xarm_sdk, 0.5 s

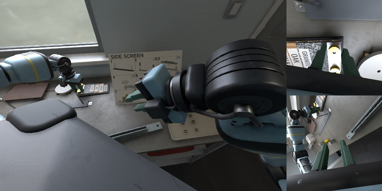R 313 138 328, -1 74 -67, 0 -67 -74, 26. L 400 644 46, 1 0 -100, -41 91 0, 34. Base. Head 29 49. Camera 172 37 552, 58 31 -75, 48 -88 0
right.set_servo_cartesian([312.8, 138.3, 327.6, -131.9, 0.5, 0.2])
right.set_gripper_position(202)
left.set_servo_cartesian([399.7, 643.6, 46.3, -179.9, 0.4, -155.9])
left.set_gripper_position(264)
base.move(0.0, 0.0, 0.0)
head.move(28.5, 48.7)

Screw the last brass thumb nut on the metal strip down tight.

left.set_servo_cartesian([399.8, 643.6, 46.5, -179.9, 0.4, -133.0])
base.move(-0.3, 0.0, 0.0)
